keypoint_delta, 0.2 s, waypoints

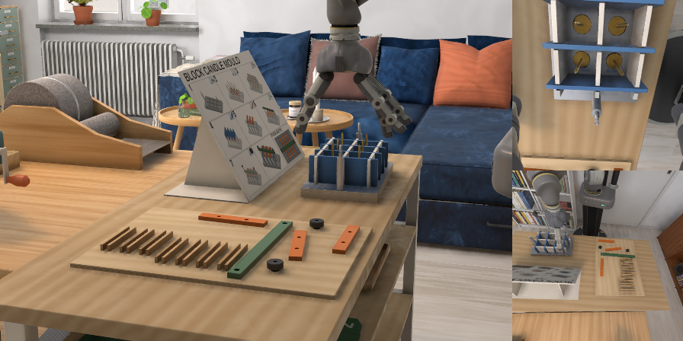R 180 335 1628, 1 100 0, 96 -1 -28, 152, tips 0 -93 176, 30 124 157, 0 91 178, -30 119 162. Camera 1264, 0 26 97, 100 1 0

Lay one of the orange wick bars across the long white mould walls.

R499502495500501496501498499t500504500i500500500m500495500r500504496
